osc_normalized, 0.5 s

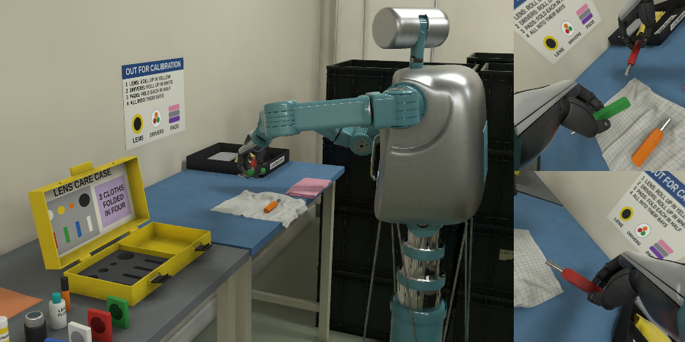R 642 -174 941, 12 8 -99, 95 29 13, 15, tips 15 32 124, 22 61 124, 5 63 125. L 557 43 943, -4 -12 -99, -97 24 1, 10, tips 16 -35 124, 22 -60 125, 5 -60 125. Base. Camera -197 1781 1462, 38 -89 -26, -92 -39 1

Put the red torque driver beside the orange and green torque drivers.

[-0.118, -0.030, -0.034, 0.029, 0.027, -0.040, 1.00, 0.000, 0.000, 0.000, 0.000, 0.000, 0.000, 0.000, 0.000, 0.000, -0.050, -0.091, -0.112, 0.060, 0.078, 0.096, 1.00, 0.000, 0.000, 0.000, 0.000, 0.000, 0.000, 0.000, 0.000, 0.000, 0.000, 0.000, 0.000]
